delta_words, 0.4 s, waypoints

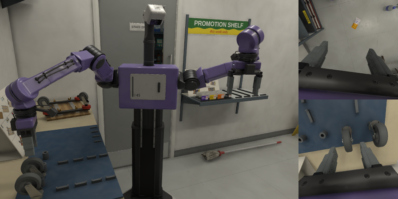R -415 377 666, 0 100 0, 36 0 -93, 56. L 382 193 821, 0 100 0, 100 0 -2, 94. Base. Camera 550, 0 27 96, 100 -2 0

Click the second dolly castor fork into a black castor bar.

R right 9 down 12 away 6 L right 0 B500500500
